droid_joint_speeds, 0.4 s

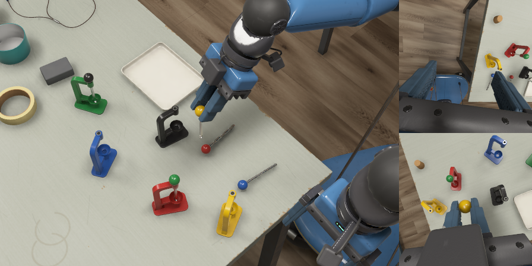R joints 14 -5 118 -1 -82 0, 495 -321 230, 50 -14 -86, -25 -97 1, 20. L joints -21 26 93 7 -106 -160, 576 -3 296, 18 -20 -96, -8 -98 19, 94. Torso joints 831. Camera 899 84 1076, -37 -38 -85, -71 70 -1

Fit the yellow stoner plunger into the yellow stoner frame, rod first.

[-0.48, 0.05, -0.09, 0.02, 0.06, 0.00, 1.00, 0.00, 0.00, 0.00, 0.00, 0.00, 0.00, 0.00, 0.000]
